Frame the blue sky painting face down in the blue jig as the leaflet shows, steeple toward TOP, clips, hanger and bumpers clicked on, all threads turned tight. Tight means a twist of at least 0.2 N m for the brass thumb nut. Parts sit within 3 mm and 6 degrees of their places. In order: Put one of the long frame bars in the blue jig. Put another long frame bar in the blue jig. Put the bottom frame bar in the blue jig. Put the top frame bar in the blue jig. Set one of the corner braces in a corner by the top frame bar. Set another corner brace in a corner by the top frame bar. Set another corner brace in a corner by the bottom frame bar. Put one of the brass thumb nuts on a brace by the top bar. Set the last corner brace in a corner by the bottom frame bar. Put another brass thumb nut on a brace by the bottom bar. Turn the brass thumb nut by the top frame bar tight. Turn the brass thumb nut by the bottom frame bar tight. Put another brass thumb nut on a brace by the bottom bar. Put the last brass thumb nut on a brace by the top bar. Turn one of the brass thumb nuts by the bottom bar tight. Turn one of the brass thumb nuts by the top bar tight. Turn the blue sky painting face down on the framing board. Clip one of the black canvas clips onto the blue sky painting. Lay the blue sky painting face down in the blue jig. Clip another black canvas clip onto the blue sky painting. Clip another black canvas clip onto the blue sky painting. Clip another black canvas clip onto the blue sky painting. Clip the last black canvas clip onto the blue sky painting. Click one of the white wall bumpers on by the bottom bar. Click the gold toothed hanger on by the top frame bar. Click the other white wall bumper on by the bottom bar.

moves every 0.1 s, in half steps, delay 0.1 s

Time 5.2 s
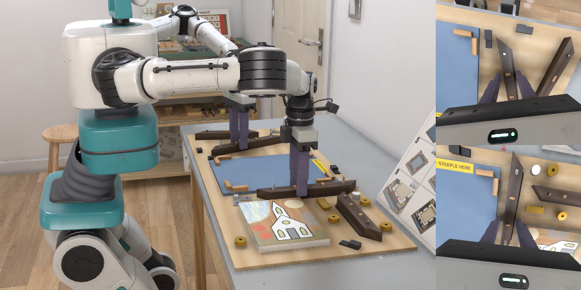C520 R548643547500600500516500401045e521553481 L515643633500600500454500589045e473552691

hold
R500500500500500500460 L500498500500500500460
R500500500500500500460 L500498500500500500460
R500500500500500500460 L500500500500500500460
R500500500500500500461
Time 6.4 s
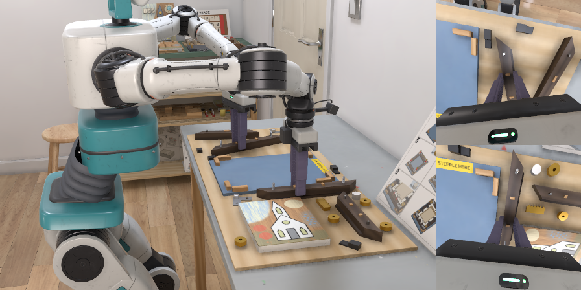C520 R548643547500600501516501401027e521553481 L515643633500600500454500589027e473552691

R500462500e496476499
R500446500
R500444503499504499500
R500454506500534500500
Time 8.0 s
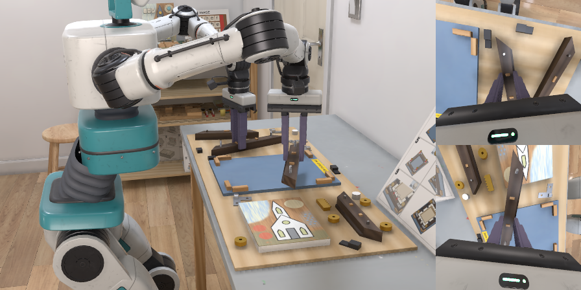C520 R547626560500600500404500529027e521539491 L515643633500600500454500589027e473552691

R496504524500600500500e502486530
R496508521500600500500e502488527
R497510517500596500500e502490524
R499512513500590500500e500490520
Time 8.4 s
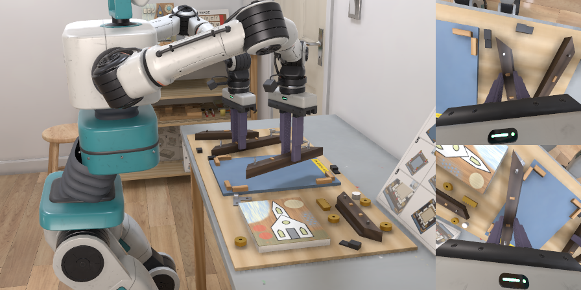C520 R546627565500600500450500586027e522536498 L515643633500600500454500589027e473552691

R499516507500578500500e500494517
R499522504500546500500
R499526501
R500524500500502500500
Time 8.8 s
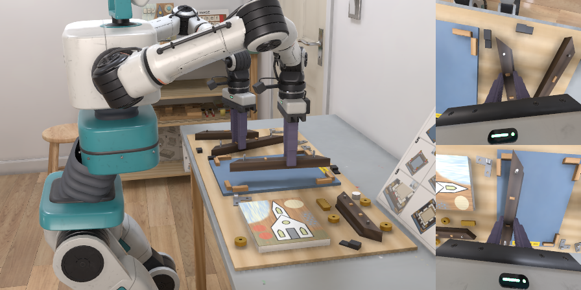C520 R545632566500600500493500600027e522535501 L515643633500600500454500589027e473552691

R500518500
R500510500
hold
hold
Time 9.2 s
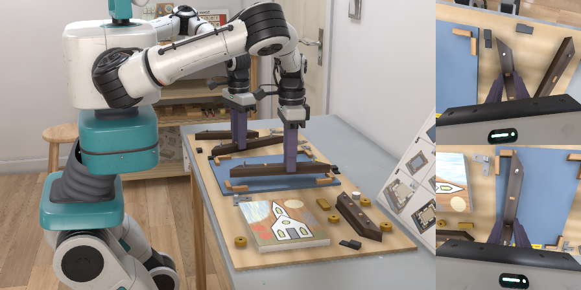C520 R545635566500600500493500600027e523537502 L515643633500600500454500589027e473552691

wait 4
R501502499
R501506499500502500500
R500510497
R499510499
R500512500
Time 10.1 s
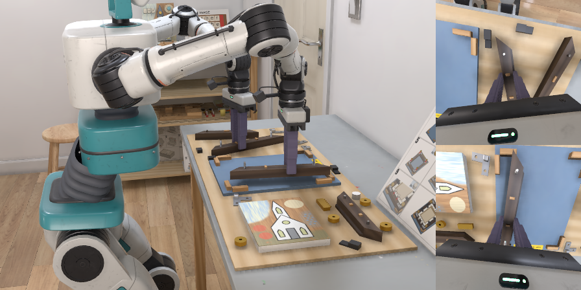C520 R546637566500600500494500600027e523538502 L515643633500600500454500589027e473552691

R500514500
R500512494500494500500
R500508489500488500500
R500504486501486501500
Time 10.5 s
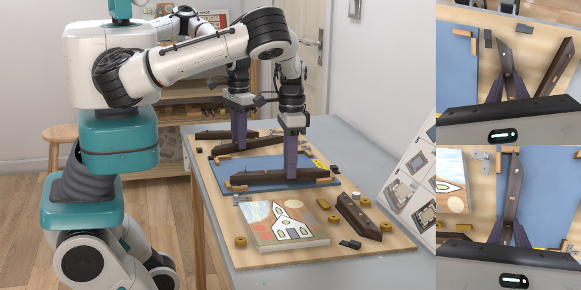C520 R546639565500600500491501600027e524539502 L515643633500600500454500589027e473552691

R500504486501488501500
R500504492500492500500
R500504497
hold
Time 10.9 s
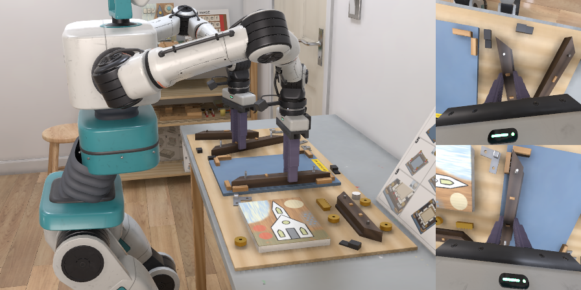C520 R546641563500600500484500599027e524540499 L515643633500600500454500589027e473552691

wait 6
R500502500500500500513
hold
hold
hold
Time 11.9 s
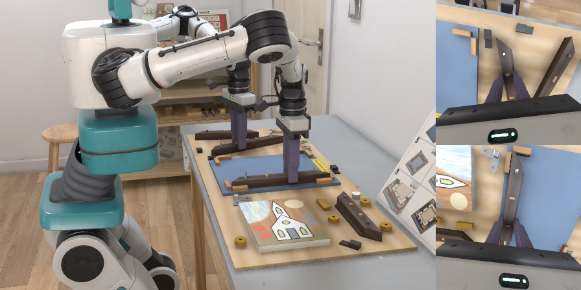C520 R546641563500600500484500599040e524540499 L515643633500600500454500589027e473552691

hold
hold
R500490500 L500490500
R500472500 L500472500
R506454491500506500505 L501450499e493470499
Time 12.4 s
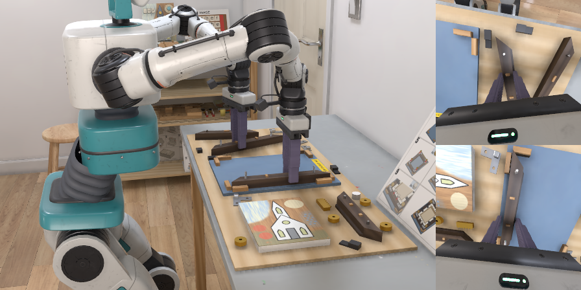C520 R546639563500600500484500599040e524540499 L515642633499600500454500589027e473552691

R512442479500516500500 L503436497
R528452454500540500500 L507438493500480500500
R546474427500570500500 L512454484500444500500
R559494407500588500500e485512438 L521472476500418500500
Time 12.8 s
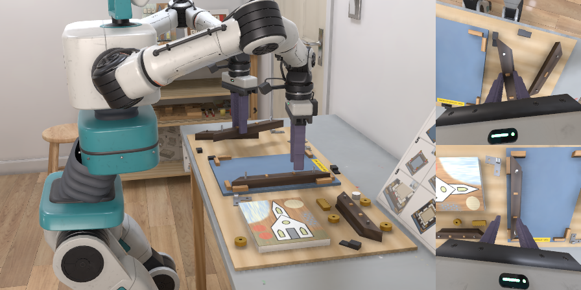C520 R550629556500600500506500600045e520535494 L516629632500600500444500583027e471546691

R562500399500594500500e486532434 L529484467500406500500
R562502396500596500500e485532441 L531492463500400500500
R562500399500596500500e485526452 L531498463501400499500
R562502399500594500500e488526461 L531500466500400497500
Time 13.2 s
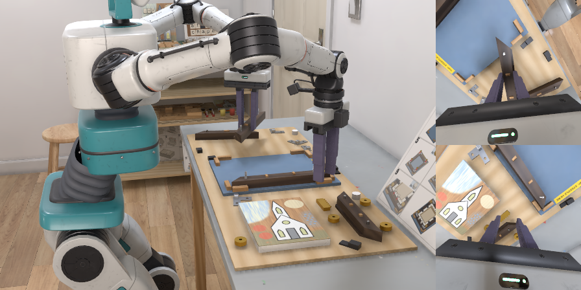C520 R564629534500600501570500571045e517540480 L522626625499600500403499525027e477542684

R561506403499592499500e491522472 L529500467499400499500
R547512423499572499500 L529500467499400499500
R526522456499540499500 L529500467500400500500
R512528481500516500500 L529498467500398500500e523484456
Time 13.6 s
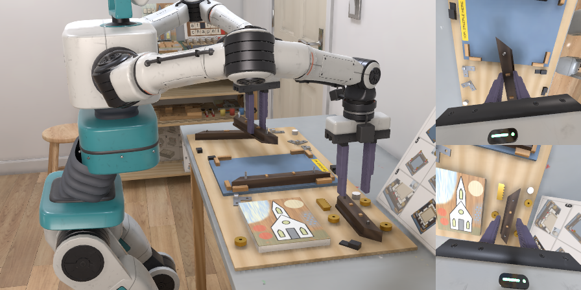C520 R575631515500600501598500519045e515545473 L528626617500600500412500452027e483539676

R506524494 L528498466500398500500e522482454
R500514500499500499500 L529500464500400497500e522486454
L531504463501400499500e523494453
R500500503 L529508467500404500500e520494453
